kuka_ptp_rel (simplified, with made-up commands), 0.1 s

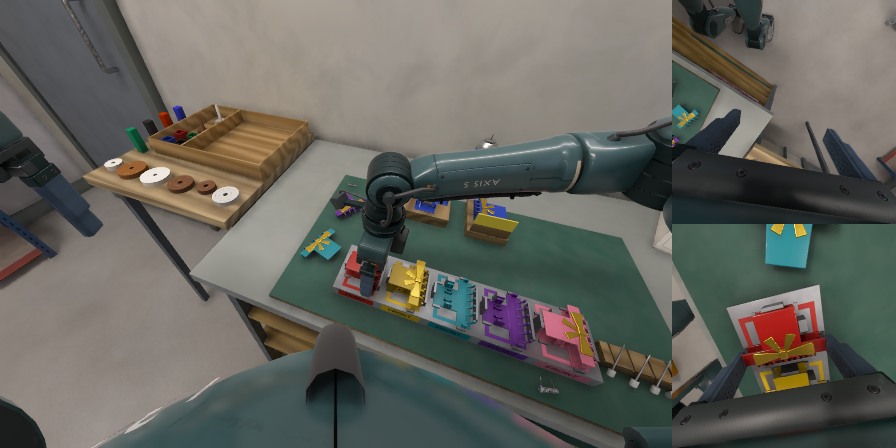R joints 94 28 -105 110 -91 77 13, 396 -76 893, 0 -1 -100, 93 -38 1, 100. L joints 3 113 18 124 121 -94 38, 310 342 1105, 0 0 -100, 0 100 0, 110. Torso joints 380. Base. Head 0 46. Camera 110 0 1310, 70 0 -72, 0 -100 0

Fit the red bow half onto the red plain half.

R: PTP_REL {A1 -0.03, A2 -0.02, A3 -0.01, A4 -0.04, A5 -0.05, A6 -0.03, A7 0.00}
R: GRIP(110.0)
